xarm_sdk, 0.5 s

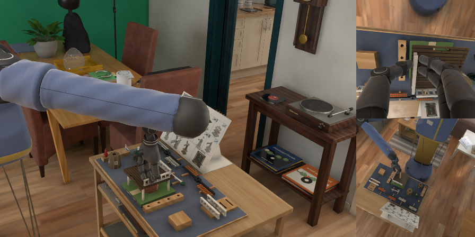R 604 -232 144, 3 9 -100, 4 100 9, 13, tips 0 -18 176, 15 17 178, -15 17 178. Base. Camera -174 -1420 1126, 55 71 -44, 80 -60 4
arm.set_servo_cartesian([603.6, -232.3, 144.5, 174.9, 1.5, 177.4])
arm.set_gripper_position(72)
arm.move_thumb(0.0, -18.4, 176.4)
arm.move_index(15.2, 17.1, 178.1)
arm.move_middle(-15.2, 17.0, 178.0)
base.move(0.0, 0.0, 0.0)

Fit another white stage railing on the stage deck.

arm.set_servo_cartesian([638.3, -272.7, 177.0, 175.9, 1.3, 191.7])
arm.set_gripper_position(74)
arm.move_thumb(0.0, -18.0, 176.4)
arm.move_index(15.2, 17.4, 178.1)
arm.move_middle(-15.2, 17.4, 178.0)
